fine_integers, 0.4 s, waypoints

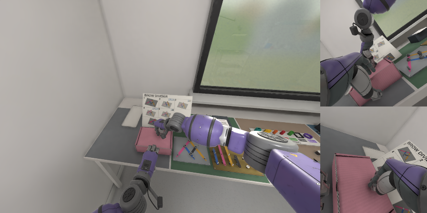R 553 22 86, 3 3 -100, 75 66 4, 0, tips 13 47 122, 22 49 125, 3 50 124, -13 51 121. L 407 36 85, 55 -11 -83, -81 16 -56, 54, tips 15 -13 124, 21 -82 126, 4 -81 125, -13 -82 122. Base. Camera 152 3 635, 77 3 -64, 3 -100 0
55332,2208,8630,12941,28442,632,0,1306,4696,12222,2246,4895,12501,322,4955,12444,-1268,5109,12127,40707,3614,8505,-17127,20763,-6453,5394,1491,-1260,12422,2106,-8165,12559,409,-8143,12516,-1252,-8159,12162,0,0,0

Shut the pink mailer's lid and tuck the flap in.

55873,1177,9416,13109,28471,1045,0,1357,4462,12230,2237,5002,12520,232,5108,12565,-1268,5116,12126,40764,3613,8477,-17130,20768,-6445,5431,1497,-1254,12422,2113,-8114,12575,407,-8131,12517,-1252,-8175,12164,1,-1,0
